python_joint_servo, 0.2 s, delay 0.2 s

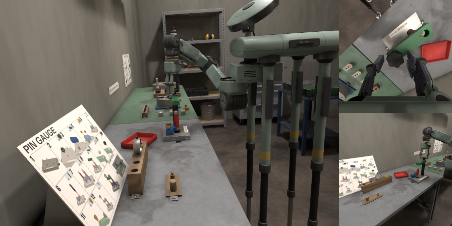R joints 78 111 -49 119 -50 111 -92, 525 -59 230, 1 0 -100, 53 85 0, 57. Torso joints 605. Base. Camera 451 1287 446, 8 -97 -25, -100 -6 -7
arm.servo_j([1.363, 1.937, -0.860, 2.068, -0.869, 1.943, -1.608])
arm.gripper.move(0.057)
torso.move(0.605)
base.move(0.000, 0.000, 0.000)

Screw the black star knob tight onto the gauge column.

arm.servo_j([1.370, 1.944, -0.866, 2.067, -0.863, 1.934, -2.343])
arm.gripper.move(0.030)
